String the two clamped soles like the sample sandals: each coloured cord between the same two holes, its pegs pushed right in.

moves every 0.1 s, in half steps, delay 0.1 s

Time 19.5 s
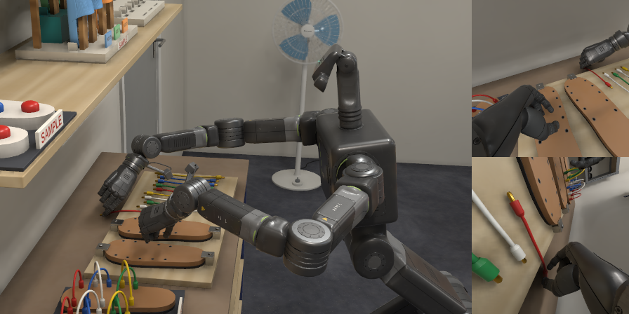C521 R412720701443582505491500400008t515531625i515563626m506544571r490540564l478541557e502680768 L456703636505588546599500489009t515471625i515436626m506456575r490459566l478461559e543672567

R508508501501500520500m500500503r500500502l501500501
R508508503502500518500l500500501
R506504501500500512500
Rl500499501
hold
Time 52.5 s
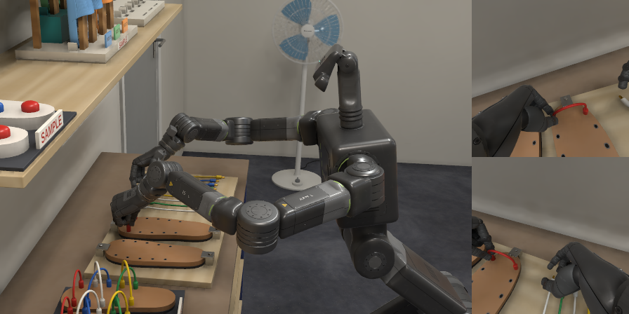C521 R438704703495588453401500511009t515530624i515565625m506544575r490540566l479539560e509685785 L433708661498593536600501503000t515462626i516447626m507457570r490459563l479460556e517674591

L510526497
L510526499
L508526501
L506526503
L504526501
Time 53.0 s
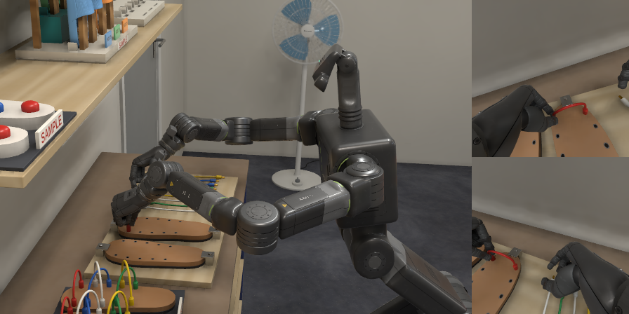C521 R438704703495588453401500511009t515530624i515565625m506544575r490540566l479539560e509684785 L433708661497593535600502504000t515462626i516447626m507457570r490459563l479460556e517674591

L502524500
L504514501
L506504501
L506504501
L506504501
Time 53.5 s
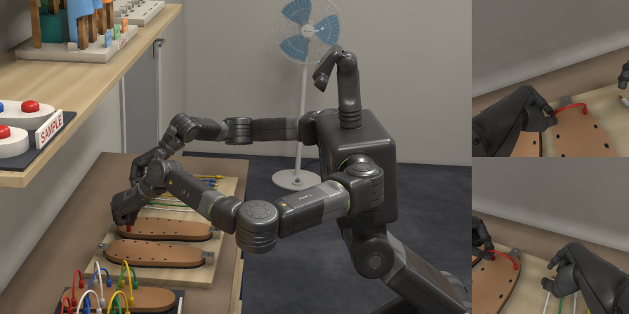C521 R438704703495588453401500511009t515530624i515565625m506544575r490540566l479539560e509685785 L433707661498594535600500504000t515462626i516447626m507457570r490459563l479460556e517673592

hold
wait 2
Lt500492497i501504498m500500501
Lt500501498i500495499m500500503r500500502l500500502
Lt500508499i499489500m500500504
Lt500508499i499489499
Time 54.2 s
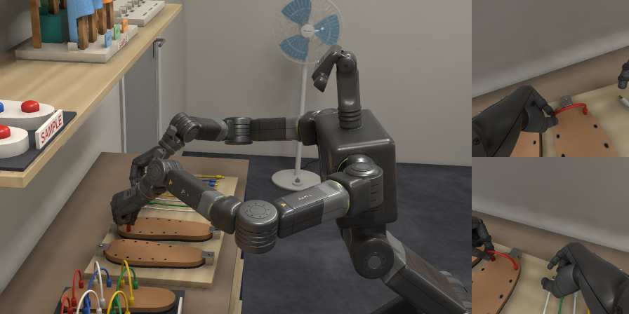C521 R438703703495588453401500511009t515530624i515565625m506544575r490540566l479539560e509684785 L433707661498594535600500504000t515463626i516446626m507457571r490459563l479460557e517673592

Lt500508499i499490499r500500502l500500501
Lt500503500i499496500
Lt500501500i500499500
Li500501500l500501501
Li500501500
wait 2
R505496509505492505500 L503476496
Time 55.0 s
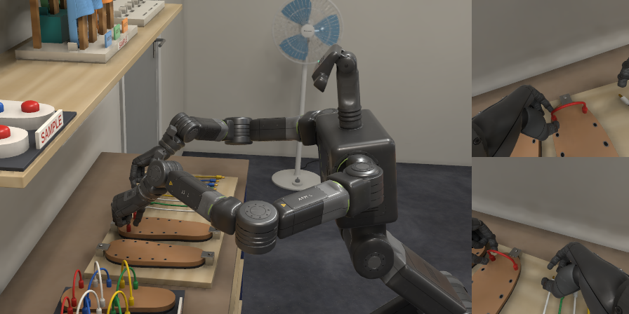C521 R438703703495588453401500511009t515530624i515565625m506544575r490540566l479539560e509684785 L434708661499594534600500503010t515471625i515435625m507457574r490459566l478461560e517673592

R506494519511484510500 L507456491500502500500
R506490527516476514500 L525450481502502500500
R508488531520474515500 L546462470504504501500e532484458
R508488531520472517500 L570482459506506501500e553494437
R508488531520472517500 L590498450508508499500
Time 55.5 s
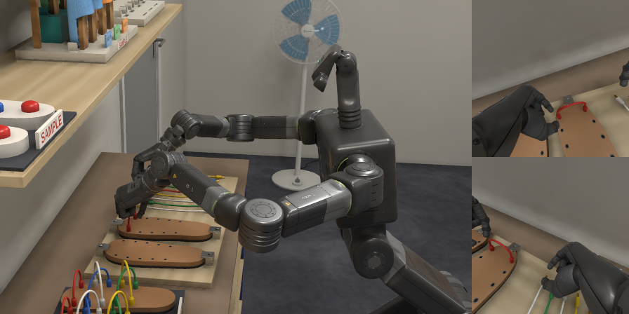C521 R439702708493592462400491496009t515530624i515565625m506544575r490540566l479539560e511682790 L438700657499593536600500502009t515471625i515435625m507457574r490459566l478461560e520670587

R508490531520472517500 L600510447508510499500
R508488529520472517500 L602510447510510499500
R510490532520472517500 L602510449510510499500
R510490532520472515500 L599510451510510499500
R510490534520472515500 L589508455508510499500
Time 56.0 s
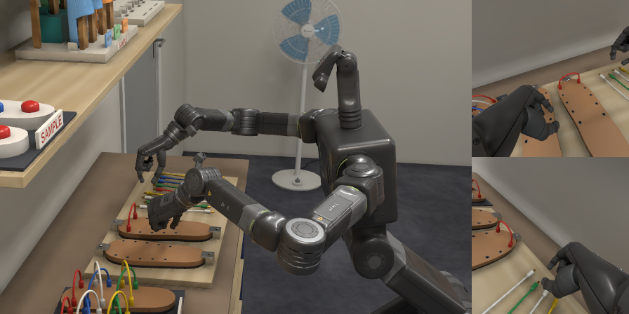C521 R441700717487597478407480468009t515530624i515565625m506544575r490540566l479539560e515680797 L463702644502590543600501494009t515471625i515435625m507457574r490459566l478461560e542673567

R508490533520472517500e519484527 L572506463506508499500
R508492533520470517500 L543502480
R508492533520472517500
R509498536520472517500 L502500500
R509500536518472517500 L500498502500500498500
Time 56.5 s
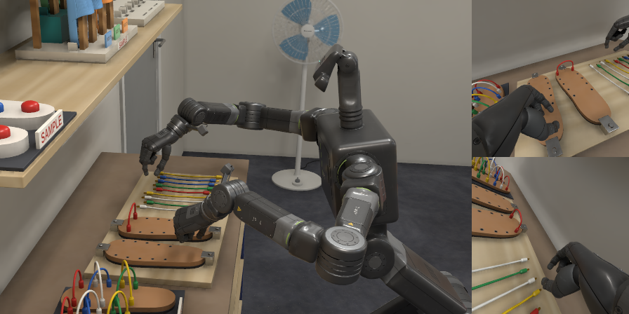C521 R442698726476597491423476442009t515530624i515565625m506544575r490540566l479539560e520676803 L478703636504588547599501489009t515471625i515436625m507457574r490459566l478461560e559672559

R511508538518472515500
R511514540520472515500
R511518540520472517500 L502498500
R511518540520472517500
R510520542520472517500
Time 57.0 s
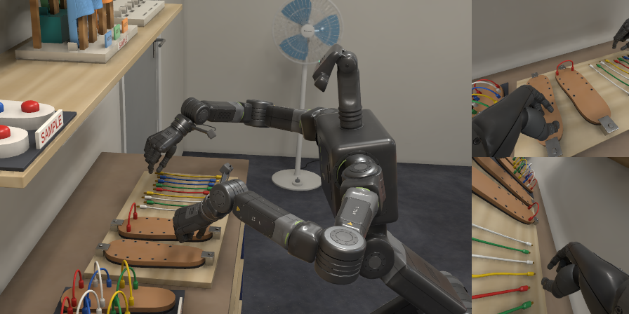C521 R444701736464593501444479420009t515530624i515565625m506544575r490540566l479539560e527676810 L477703636505588547599500489009t515471625i515436625m507457574r490459566l478461560e559672559

R510520542520472517500
R510520542520470517500
R513520540520470517500
R510520542522472517500
R511518540520474515500
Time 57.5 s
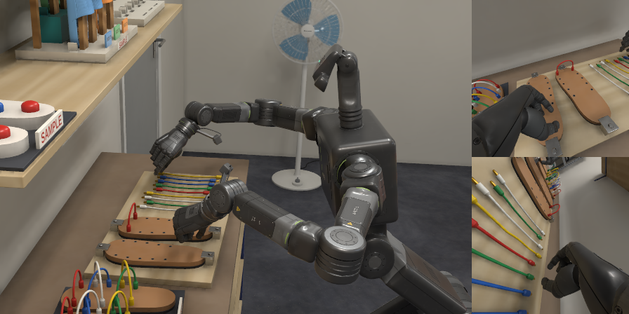C521 R446706746449586506469488406009t515530624i515565625m506544575r490540566l479539560e535677816 L477703636505588547599500489009t515471625i515436625m507457574r490459566l478461560e559672559

R509516538518476515500
R508514531515480512500
R506508519509488507500
hold
hold
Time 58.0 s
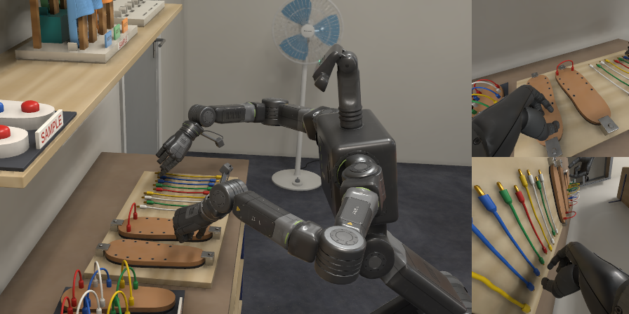C521 R448710755439579507488500401009t515530624i515565625m506544575r490540566l479539560e541678820 L477703636505588547599500489009t515471625i515436625m507457574r490459566l478461560e559672560

hold
hold
R502516500500496500500t500502500i500499500
R504534499500494500500m500500499
R504538499500494500500t500507498i501494498m500500498r500500498l500500498
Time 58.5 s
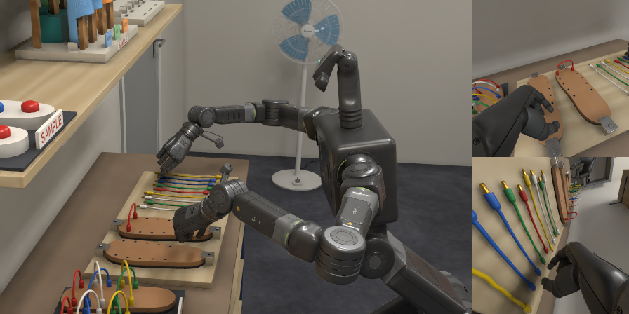C521 R448712755439579506490500400008t515531624i515564625m506544575r490540566l479539560e541678820 L477703636505588547599500489009t515471625i515436625m507457574r490459566l478461560e559672560

R502524500500496500500t500499500i500500501m500499500r500500501l500500499e500502500
R502512500t500504499i501496499m500499500r500500499
Rt500508498i501493498m500500497r500501498l500501498
R502500500t500498501i499500500m500501500r500500501l500500501
Rt500501500i500497500m500501500r499500500l501500500
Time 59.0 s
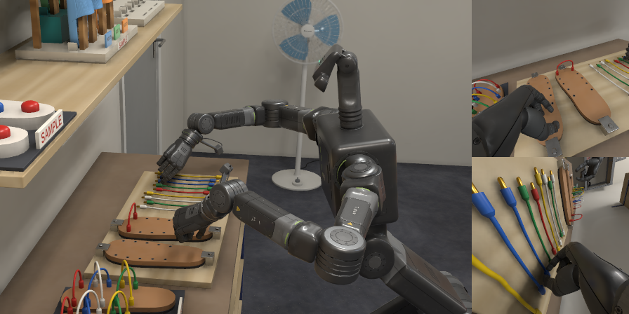C521 R448717755439579505492500400000t515536623i516559624m506543572r490541564l478540558e541679820 L477703636505588547599500489009t515471625i515436625m507457574r490459566l478461560e559672560

Rt501505498i501493498m500500497r500500497l501500498
Rt501504499i501495499m500500497r500500497
Rt500502500i500497500m500500497r500500497
Rm500500497r500500497l500500498
Rt500504499i500497499m500500497l500500498
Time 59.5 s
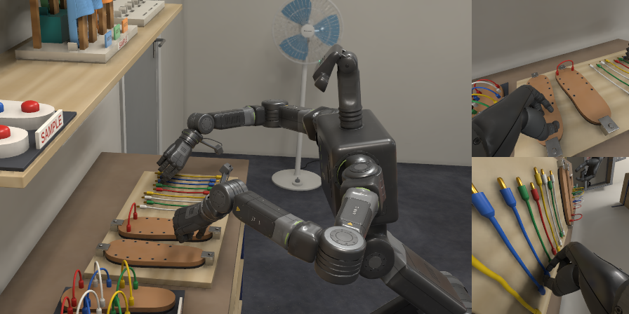C521 R448717755439579505492500400001t515535624i516558625m506544570r490540562l479540556e541679819 L477703636505588547599500489009t515471625i515436625m507457574r490459566l478461560e559672560

Rt501505498i501496498m500500497r500500497l500500498
Rt501506498i501495498m500500497r500501497l500501498
Rt501507498i501493498m500500497
Rt501507498i501492498m500500497r500501498l500501498
Rm500501498r500501498
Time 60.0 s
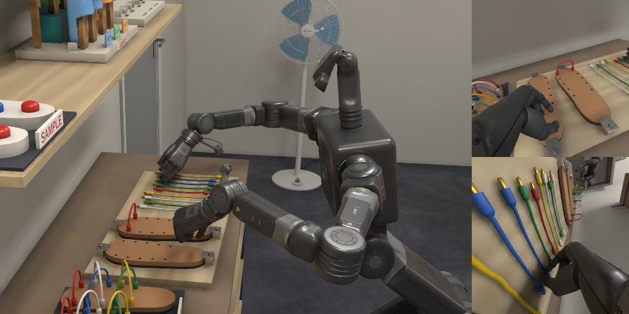C521 R448717755439579505492500400000t515536623i516558625m507544565r490541558l478541553e541679819 L477703636505588547599500489009t515471625i515436625m507457574r490459566l478461560e559672560

R492498503t501508498i502491497l500501499
R471494504500500498500r500501499l500501499
R449492505501500496500t501509498m500500499r499502499
R433492503499500496500
R427494504499500496500
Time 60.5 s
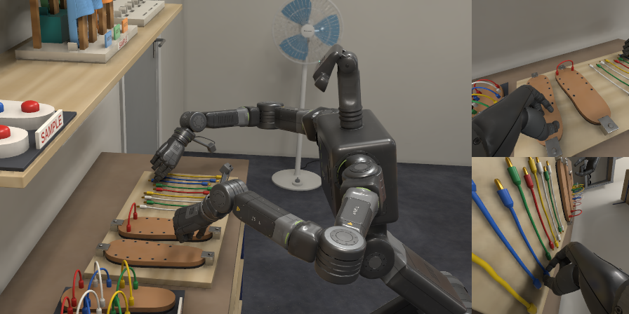C521 R441717756440580505492500400000t515536624i517557625m507545563r490543556l478542551e537680817 L477703636505588547599500489009t515471625i515436625m507457574r490459566l478461560e559672560

R423494506501502496500
R427496506501502496500
R437502506
R451510505500500500500e461496460
R467516504e474500470 L502498500
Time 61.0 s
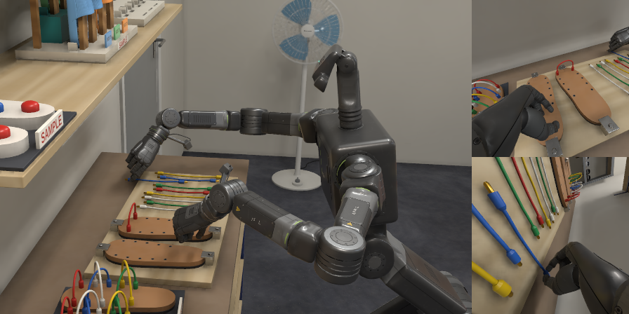C521 R422717757443582504492500400000t515536624i517557625m507545562r489543556l478542551e522682804 L477703636505588547599500489009t515471625i515436625m507457574r490459566l478461560e559672559

R482512502
R494508501
hold
R502498500
hold
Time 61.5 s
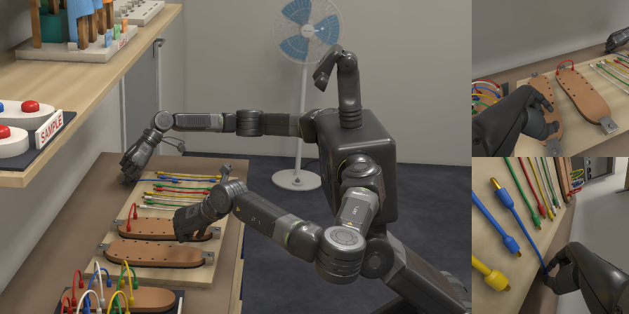C521 R418720758443582504492500400000t515536624i517557625m507545562r489543556l478542551e519682800 L477703636505588547599500489009t515471625i515436625m507457574r490459566l478461560e559672559

Rt501505499i500495499
Rt501500500i500499500
Rt500499500i500501500
Rt500498500i500502500
hold
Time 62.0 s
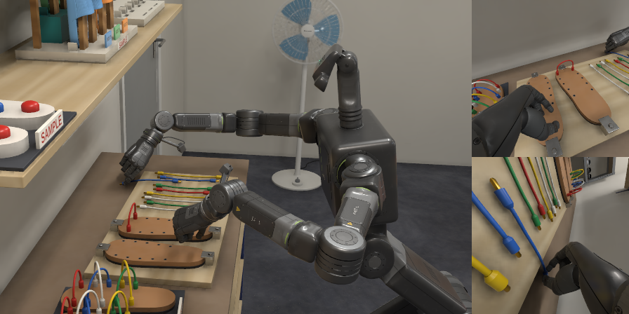C521 R418720758443582505492500400002t516535624i517558625m507545562r489543556l478542551e519682800 L477703636505588547599500489009t515471625i515436625m507457574r490459566l478461560e559672559

hold
R502500500499500504500t500498500m500500502r500499502l500499501
R504504501500500512500i499502500m500499507r500498506l501498505
R506508501502500518500m500499505r500499504l500499504
R508508501501500520500m500499507r501497504l501498504
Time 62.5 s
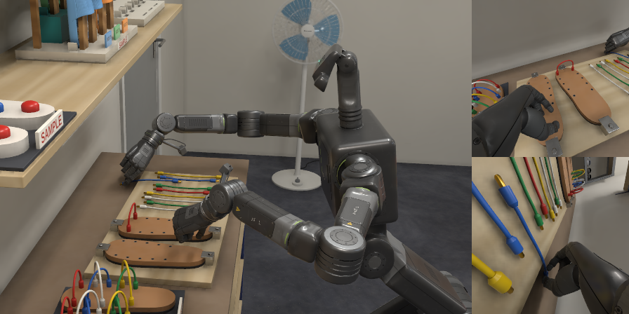C521 R418721757439579505492500400005t515532624i516561625m507544567r490542559l478540554e520683801 L477703636505588547599500489009t515471625i515436625m507457574r490459566l478461560e559672559

R506506499500500516500t500499500m499500505r501498504l501499504
R504502499501500508500m499500505
Rr500500502
Rm500500502r500500502l500500502
hold
Rt500504500i500496500r499501502
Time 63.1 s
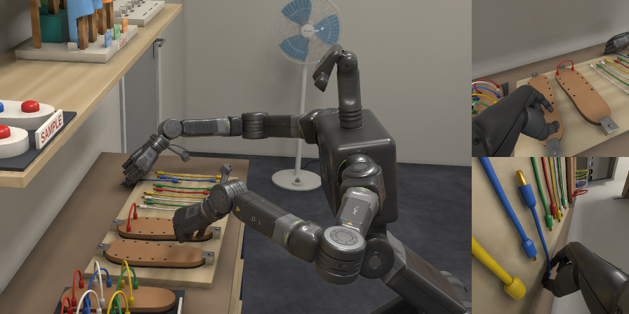C521 R419722757432573506492500400006t515531624i516562625m506543574r491540565l479539559e524686805 L477703636505588547599500489009t515471625i515436625m507457574r490459566l478461560e559672559

hold
Rt500504500
Ri501496500
Rt500504499i501495499r500500499l500500499
Rt501510497i502490497m500500497r500500497l501500497
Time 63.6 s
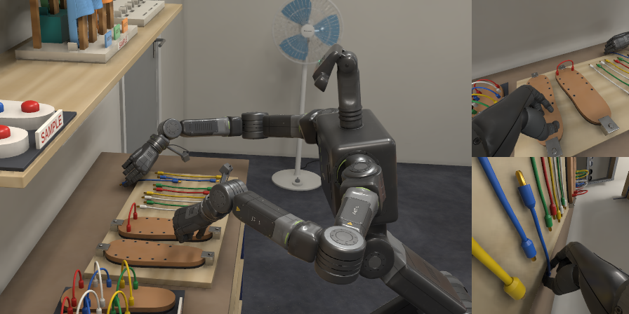C521 R419722757432573506492500400002t515534624i516559626m506543574r490540566l478539560e524686805 L477703636505588547599500489009t515471625i515436625m507457574r490459566l478461560e559672559

Rt501515494i502486494
Rm500500497r500500497
Rt501513496i502488496m500500497r500500497l501500497
Rt501508498i501493498m500500497
Rt501506499i501494499m500500497r500500497
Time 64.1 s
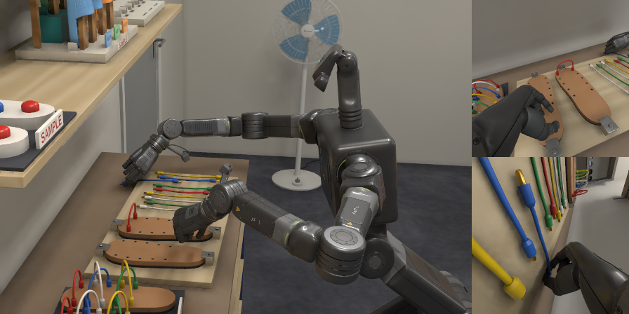C521 R419722757432573506492500400000t515536624i516557625m506544570r490540562l479539556e524686805 L477703636505588547599500489009t515471625i515436625m507457574r490459566l478461560e559672559

Ri501494498m500500497r500501497l500500498
Rm500500497
Rm500500497r500501498l500501498
R504492501496504497500
R508478501493508495500
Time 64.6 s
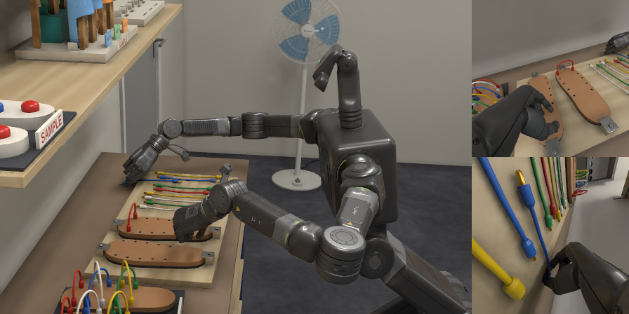C521 R419722757432573506492500400001t515535624i516557625m506544566r490541558l479540553e524686805 L477703636505588547599500489009t515471625i515436625m507457574r490459566l478461560e559672559

R510462501489514492500m500501499r500501499l500501499
R512450500485516490500
R516446498482520487500
R519438496480522485500
R519442494480524485500e504468513
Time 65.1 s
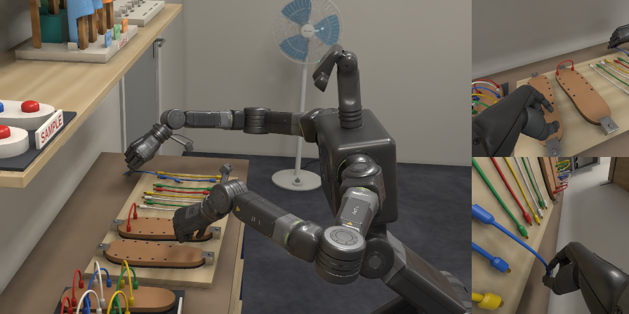C521 R422711757440580505477488403001t515535624i516557625m506545564r490542557l478541552e525682807 L477703636505588547599500489009t515471625i515436625m507457574r490459566l478461560e559672559

R519444493480524485500
R520454487478524485500
R521460481478524483500
R522466473478524483500
R522470469480524485500
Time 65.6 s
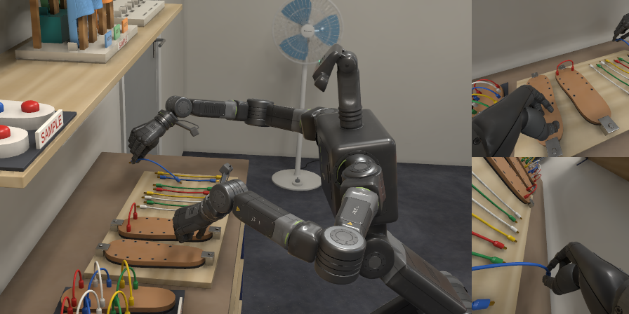C521 R427699753452588500454476414001t515535624i516557625m506545564r490542557l478541552e527676810 L477703636505588547599500489009t515471625i515436625m507457574r490459566l478461560e559672559

R524476469480524485500
R525476467478524485500
R524476469478524485500
R525476467478526483500
R524478469480524483500
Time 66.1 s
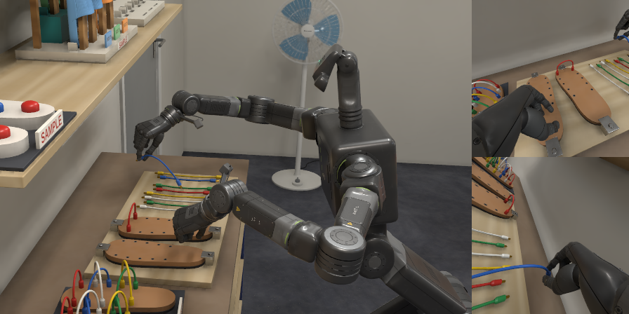C521 R433694744464593492433468432001t515535624i516557625m506545564r490542557l478541552e527673811 L477703636505588547599500489009t515471625i515436625m507457574r490459566l478461560e559672559

R525478467480524485500t502507498
R525478465478524485500
R523480463478524485500
R520482456478524483500e485490488
R519486450478524483500
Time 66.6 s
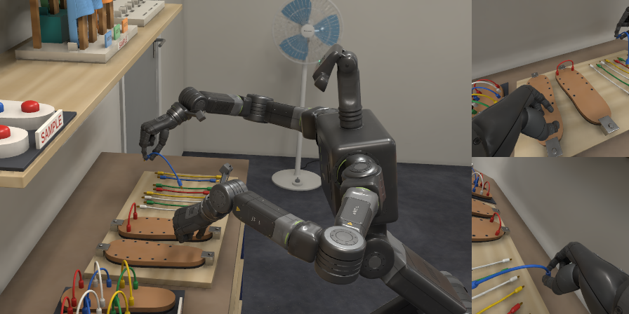C521 R439689735474595481417468455001t516535624i516557625m506545564r490542557l478541552e526672809 L477703636505588547599500489009t515471625i515436625m507457574r490459566l478461560e559672559

R516490442478524485500
R515494435478524485500
R513496431480526483500
R512496427480526483500
R512498427478524485500
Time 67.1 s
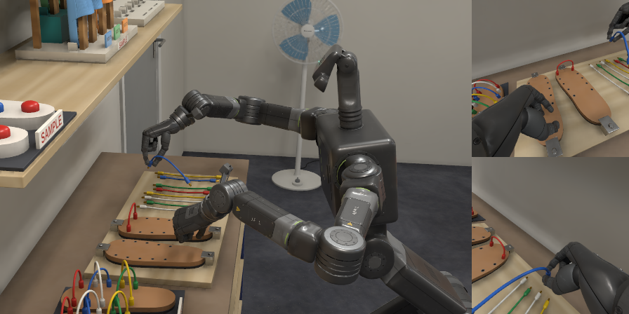C521 R443687718482593468405475481001t516535624i516557625m506545564r490542557l478541552e519671802 L477703636505588547599500489009t515471625i515436625m507457574r490459566l478461560e559672559

R512500427478524485500
R512500429478524485500e467502449
R512498429478524485500
R511498431480524485500
R513502431480524485500
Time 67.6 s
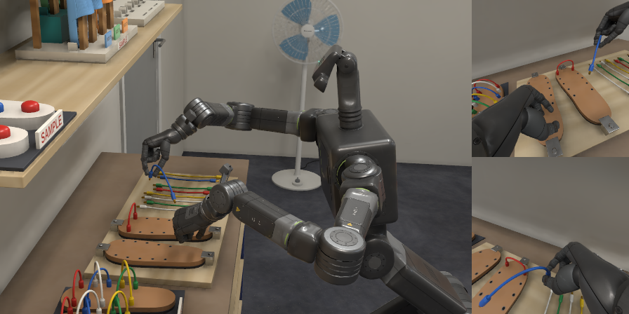C521 R445687698485587453401487506001t516535624i516557625m506545564r490542557l478541552e509673789 L477703636505588547599500489009t515471625i515436625m507457574r490459566l478461560e559672559

R516512438482522487500
R519526448485518490500
R521538461489512492500
R522548473491508493500e500528484
R520552487e505528495
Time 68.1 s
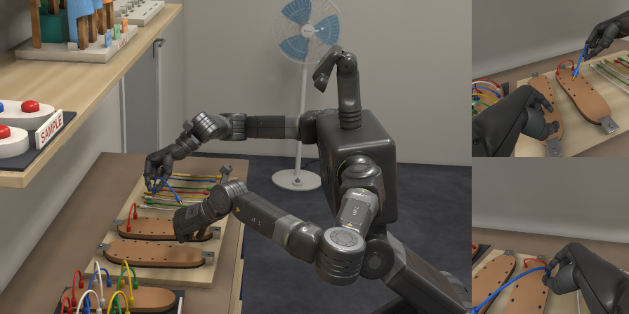C521 R449694683485582444403498523001t516535624i516557625m506545564r490542557l478541552e504678777 L477703636505588547599500489009t515471625i515436625m507457574r490459566l478461560e559672559

R517552494498502500500e506530501
R512550500e506528503
R506536503
R504522503
R504508503
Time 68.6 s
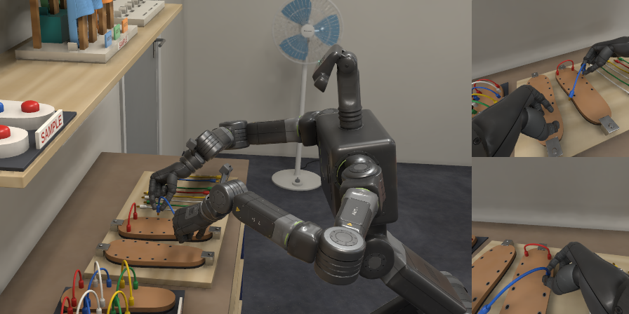C521 R452706681485581443403500525001t516535624i516557625m506545564r490542557l478541552e505685777 L477703636505588547599500489009t515471625i515436625m507457574r490459566l478461560e559672560

hold
hold
hold
hold
hold
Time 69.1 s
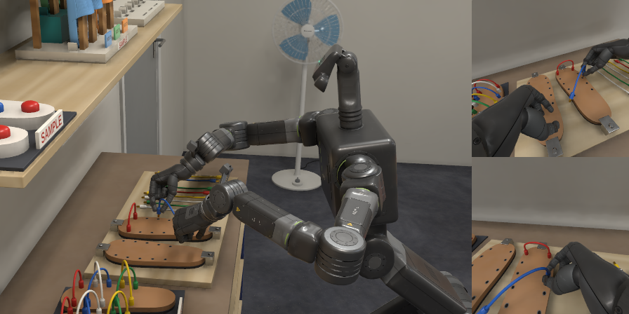C521 R452707681485581443403500525001t516535624i516557625m506545564r490542557l478541552e506686777 L477703636505588547599500489009t515471625i515436625m507457574r490459566l478461560e559672559

R501496504
hold
R501496504
hold
hold
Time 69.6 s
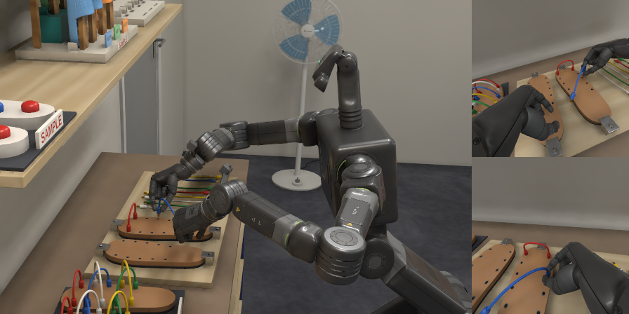C521 R452707682485581443403500525001t516535624i516557625m506545564r490542557l478541552e506685777 L477703636505588547599500489009t515471625i515436625m507457574r490459566l478461560e559672559

hold
hold
hold
R500502500
R498504498
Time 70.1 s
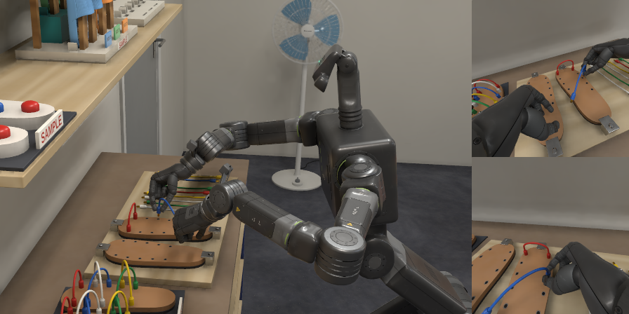C521 R452707682485581443403500525001t516535624i516557625m506545564r490542557l478541552e506685777 L477703636505588547599500489009t515471625i515436625m507457574r490459566l478461560e559672559

R500508498
R502508500
R502510500498500500500
R502508502
hold
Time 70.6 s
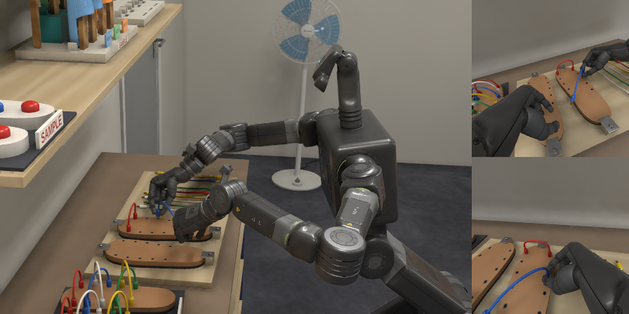C521 R452709681485581443403500525001t516535624i516557625m506545564r490542557l478541552e506687777 L477703636505588547599500489009t515471625i515436625m507457574r490459566l478461560e559672559

R502504502t500509497i500493498r500501500
Rt500511496i501492497m500500499r500501499
Rt500512496i501490497l500501499
Rt500513496i502488496
Rt500515495i502487495m500500499
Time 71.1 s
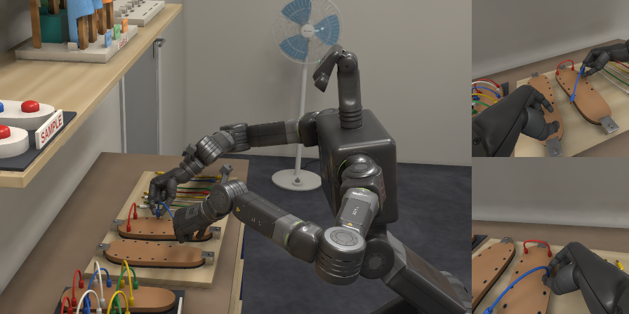C521 R452709681485580442403500525000t517536624i516557625m506545564r490543557l478542551e506687777 L477703636505588547599500489009t515471625i515436625m507457574r490459566l478461560e559672560

Ri502486495
hold
Rt501518493i503483493
R504504503t502528488i505474487
R506508503t502529487i505473486
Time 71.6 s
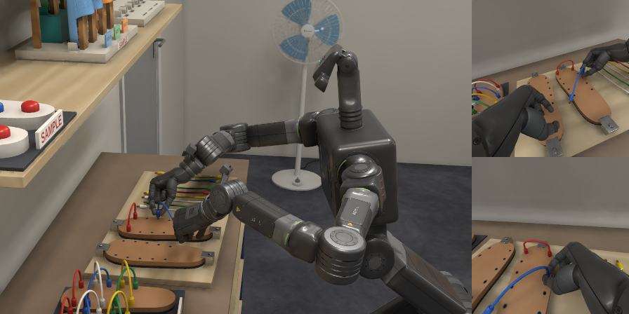C521 R452709681485580442403500525000t517536624i516556625m506545563r490543556l478542551e506687777 L477703636505588547599500489009t515471625i515436625m507457574r490459566l478461560e559672560

R505512505
R505516505i505473486
R503518504
R503516504
R503516504
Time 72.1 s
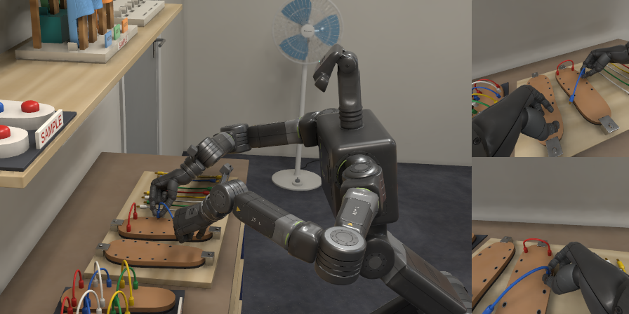C521 R452710681485580442403499525000t517537624i516556625m506545563r490543556l478542551e507688777 L477703636505588547599500489009t515471625i515436625m507457574r490459566l478461560e559672560

R505516505
R507516505
R508516503
R506516501
R504514501
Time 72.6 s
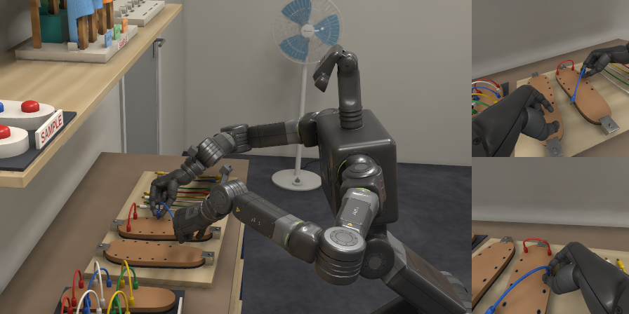C521 R452710681484580442403499525000t517537624i516557625m506545563r490543556l478542551e507689778 L477703636505588547599500489009t515471625i515436625m507457574r490459566l478461560e559672560

R500510502
R498504502
R500504502
hold
hold
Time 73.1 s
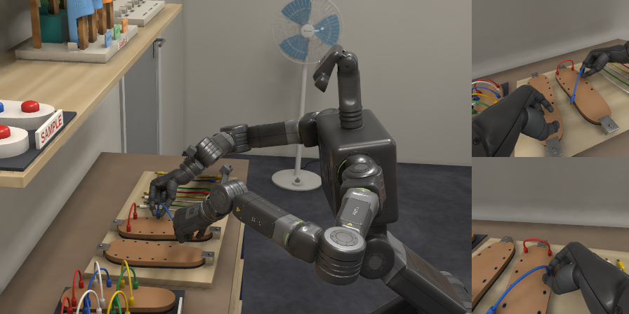C521 R452710681485580442403500525000t517537624i516556625m506545563r490543556l478542551e506688777 L477703636505588547599500489009t515471625i515436625m507457574r490459566l478461560e559672560

hold
hold
Rt501525489i505474488
Rt500512496i502488496
Rt500499500i500501500
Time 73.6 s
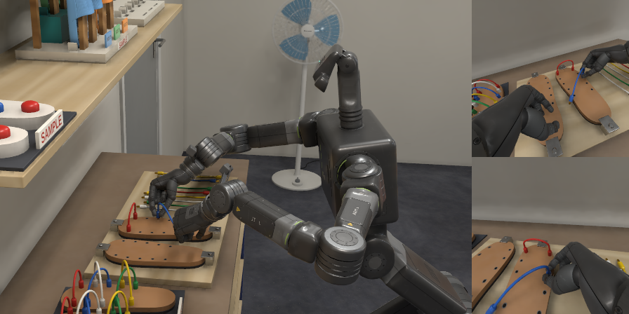C521 R452710681485580442403500525000t517537624i516557625m506545563r490543556l478542551e506688777 L477703636505588547599500489009t515471625i515436625m507457574r490459566l478461560e559672560

hold
Rt500498500i500501500
Rt500498500i500501500
Ri500502500
Ri499502499
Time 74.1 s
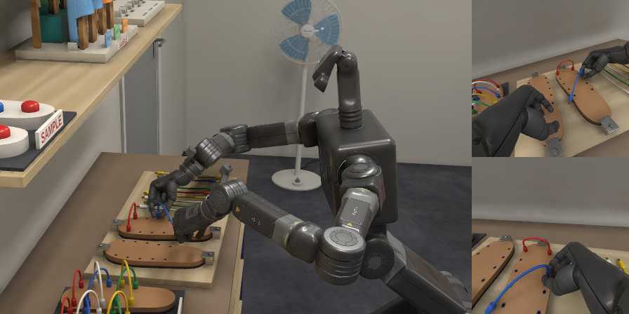C521 R452711681485581443403500525003t517534624i516559625m506545563r490543556l478542551e506689777 L477703636505588547599500489009t515471625i515436625m507457574r490459566l478461560e559672560

hold
R502492500508500499500
R500484500519500496500
R500478498523500495500e480456469
R500478498525500493500
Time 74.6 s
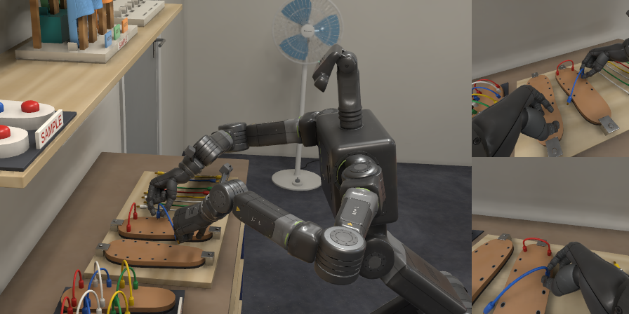C521 R452710681487585450403500525005t517533624i516561625m506545563r490543556l478542551e505686775 L477703636505588547599500489009t515471625i515436625m507457574r490459566l478461560e559672559

R502478498525500493500
R502480498525500493500t499500500i500500501m500500502r500499502l500499501
R502484498519500496500t499499500m500499505l501498503
Rt498499500i500501500m500497506r500498506l501498506
Rm500499506r500499504l500500504
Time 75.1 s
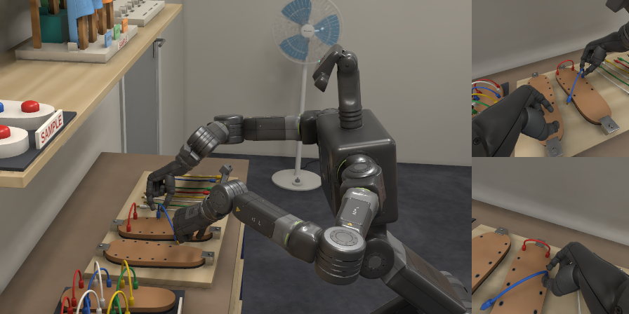C521 R452706681491594467403500525005t517533624i516561626m507544566r490542558l478540553e501676766 L477703636505588547599500489009t515471625i515436625m507457574r490459566l478461560e559672559

Rt499499500i500501500m500501504l500499503
Rm500501504r500500502l500500502
Rm500500502
Rm500500502r500500502l500500502
R502500500m500500502r500500502
hold
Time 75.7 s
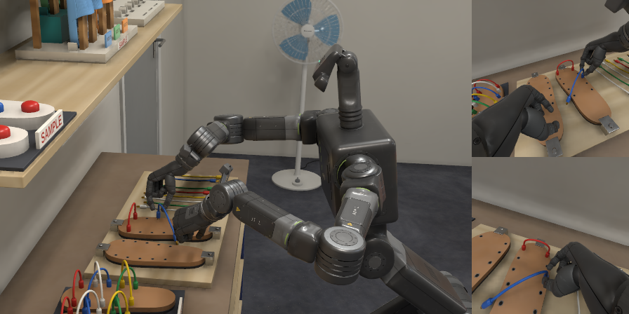C521 R452706681491594467403500525006t515532624i516563625m507543572r490541563l478540558e501676766 L477703636505588547599500489009t515471625i515436625m507457574r490459566l478461560e559672560

Rr500500502l501500501
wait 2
Rt500503500i500496500
R504500503t500504500i500495500
Ri500495500
Rt500504500i501495500
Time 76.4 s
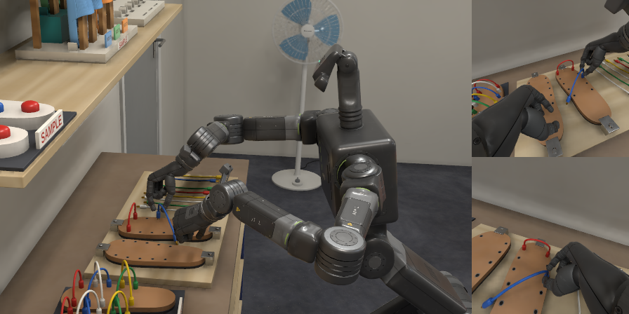C521 R452706680491594467403500525003t515534624i516560626m507543574r490541566l479540559e501676766 L477703636505588547599500489009t515471625i515436625m507457574r490459566l478461560e559672560

Ri501495500
Rt500503500i501495500
Rt499504500i500494499
Ri500494499
R503506504t499506500i501494499
